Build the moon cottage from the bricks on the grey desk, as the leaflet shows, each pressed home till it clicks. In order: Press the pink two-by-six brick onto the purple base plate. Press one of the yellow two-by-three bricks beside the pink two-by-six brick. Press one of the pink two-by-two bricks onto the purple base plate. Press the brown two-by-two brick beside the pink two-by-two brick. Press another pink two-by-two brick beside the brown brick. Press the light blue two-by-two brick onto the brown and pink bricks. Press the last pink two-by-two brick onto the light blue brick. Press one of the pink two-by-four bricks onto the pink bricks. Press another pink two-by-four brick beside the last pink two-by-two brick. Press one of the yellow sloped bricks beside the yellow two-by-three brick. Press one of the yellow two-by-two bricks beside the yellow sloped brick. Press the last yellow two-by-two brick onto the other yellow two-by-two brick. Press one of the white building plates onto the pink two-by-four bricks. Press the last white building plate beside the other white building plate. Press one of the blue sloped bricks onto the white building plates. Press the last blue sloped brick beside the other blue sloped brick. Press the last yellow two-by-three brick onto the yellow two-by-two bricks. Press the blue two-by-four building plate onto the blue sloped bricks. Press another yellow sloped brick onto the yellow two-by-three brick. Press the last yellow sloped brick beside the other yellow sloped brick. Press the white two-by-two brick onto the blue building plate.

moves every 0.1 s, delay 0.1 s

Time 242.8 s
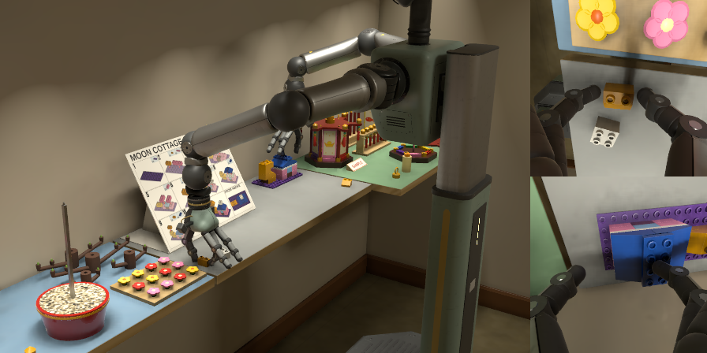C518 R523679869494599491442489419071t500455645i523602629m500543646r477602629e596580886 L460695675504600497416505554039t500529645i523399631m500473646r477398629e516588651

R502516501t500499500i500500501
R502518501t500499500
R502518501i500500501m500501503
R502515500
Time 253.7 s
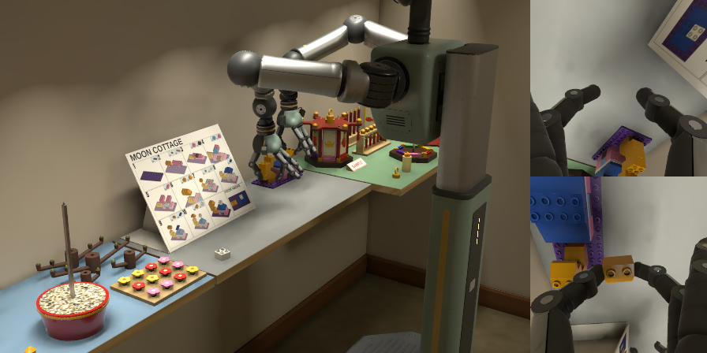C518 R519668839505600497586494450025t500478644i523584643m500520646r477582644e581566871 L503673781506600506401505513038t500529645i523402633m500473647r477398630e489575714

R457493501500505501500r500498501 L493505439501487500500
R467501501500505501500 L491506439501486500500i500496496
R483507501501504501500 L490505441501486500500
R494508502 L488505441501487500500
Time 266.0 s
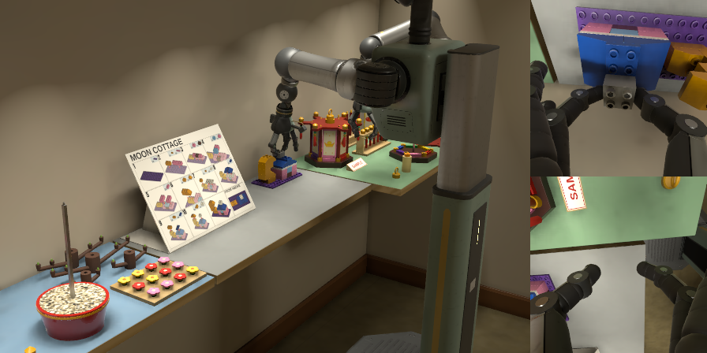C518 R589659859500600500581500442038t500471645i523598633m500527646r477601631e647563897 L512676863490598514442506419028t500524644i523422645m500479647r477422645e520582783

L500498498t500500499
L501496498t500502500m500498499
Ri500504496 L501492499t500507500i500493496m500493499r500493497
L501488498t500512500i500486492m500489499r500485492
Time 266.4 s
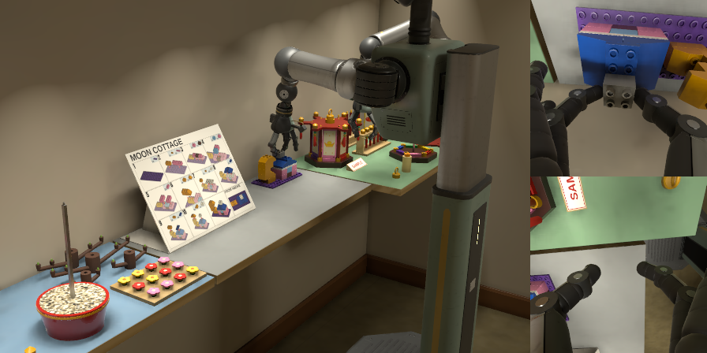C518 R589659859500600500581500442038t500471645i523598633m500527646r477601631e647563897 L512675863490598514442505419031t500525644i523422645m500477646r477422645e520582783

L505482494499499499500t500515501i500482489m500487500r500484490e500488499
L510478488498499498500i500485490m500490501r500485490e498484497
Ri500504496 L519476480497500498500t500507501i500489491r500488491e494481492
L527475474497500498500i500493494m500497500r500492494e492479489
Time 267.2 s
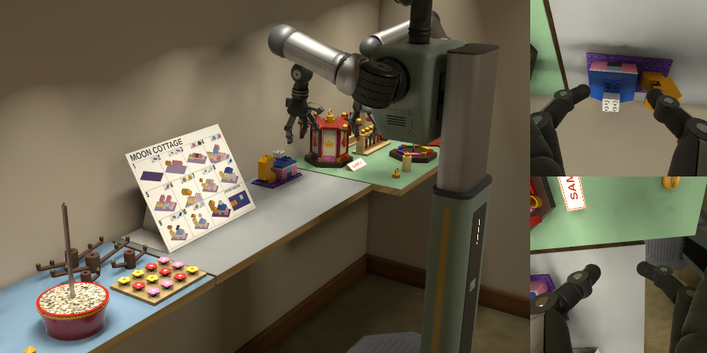C518 R589659859500600500581500442038t500471645i523598634m500527646r477601631e647563897 L529656848494600508442503418060t500540645i523398629m500462646r477398629e515564775

L527483473495499496500e502481493
L522488479496500496500
L514496486497500497500
Ri500504496 L508500491497500498500e504497503
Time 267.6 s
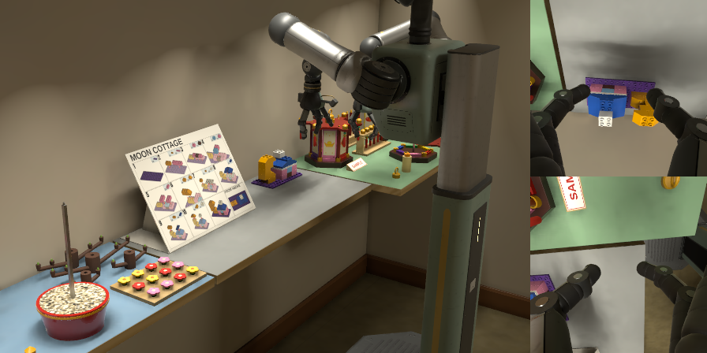C518 R589659859500600500581500442038t500471645i523597634m500527646r477601631e647563897 L540650837499600502443501418061t500540645i523398630m500462646r477397629e516555771

L503501495e505496503
L502500498
hold
Ri500504497
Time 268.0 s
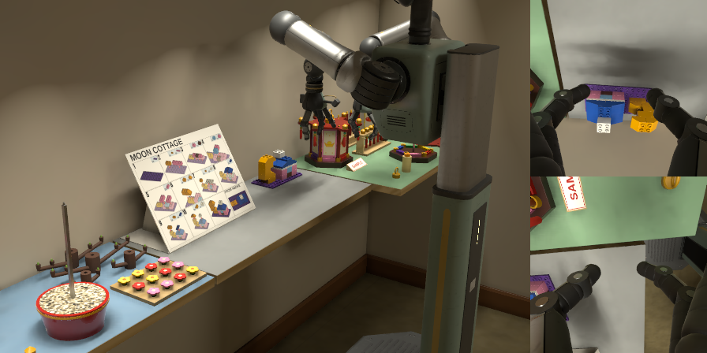C518 R589659859500600500581500442038t500471645i523597634m500527646r477601631e647563897 L542650836500600500443500418061t500540645i523398630m500462646r477397629e516554771

hold
hold
Ri500504496
Ri500504497
hold
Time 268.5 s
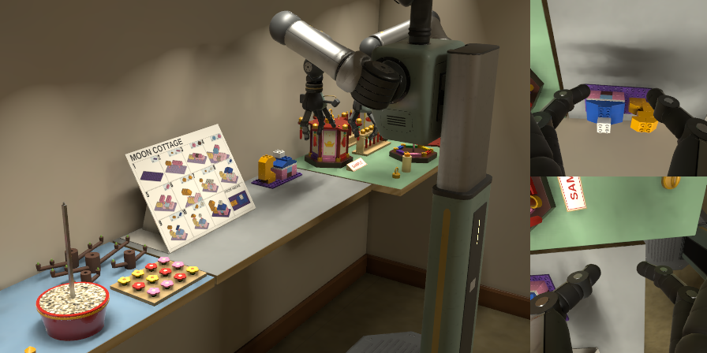C518 R589659859500600500581500442038t500471645i523600632m500527646r477601631e647563897 L542650836500600500443500418061t500540645i523398630m500462646r477397629e516554771

hold
hold
hold
hold
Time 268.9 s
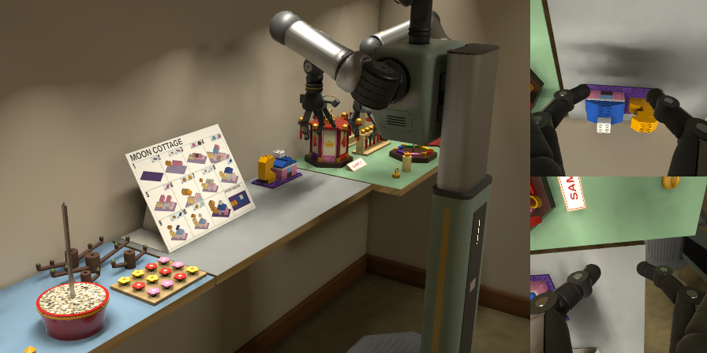C518 R589659859500600500581500442038t500471645i523603629m500527646r477601631e647563897 L542650836500600500443500418061t500540645i523398630m500462646r477397629e516554771

hold
hold
hold
hold
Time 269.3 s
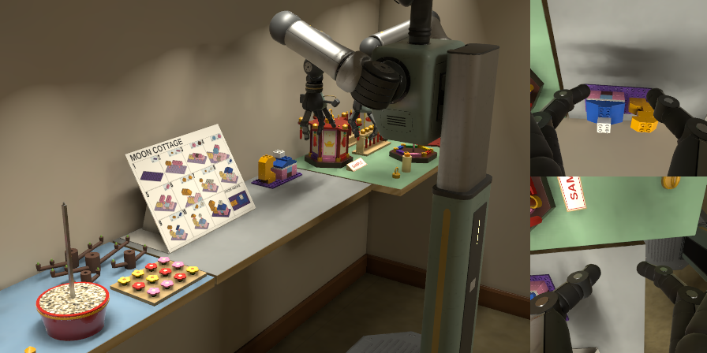C518 R589659859500600500581500442038t500471645i523603629m500527646r477601631e647563897 L542650836500600500443500418061t500540645i523398630m500462646r477397629e516554771

done
